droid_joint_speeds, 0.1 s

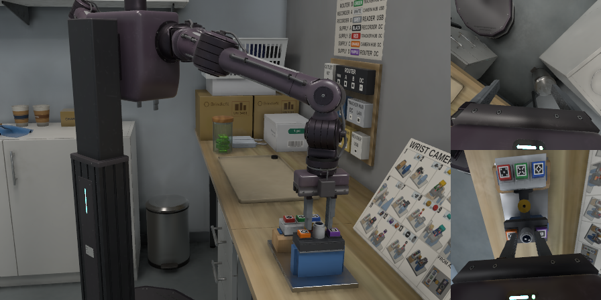R joints 96 125 -114 53 -72 10 149, -33 -753 881, 1 0 -100, 77 -64 0, 36. L joints -30 116 12 108 -63 15 121, 410 421 975, 0 0 -100, 0 100 0, 110. Torso joints 769. Base. Camera -873 -1238 1284, 72 66 -24, 68 -74 0

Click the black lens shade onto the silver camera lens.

[-0.26, 0.04, 0.34, 0.10, -0.17, 0.01, 0.01, 0.67, 0.00, 0.00, 0.00, -0.01, 0.00, 0.00, -0.01, 0.00, 0.001, 0.000, 0.000, 0.00]
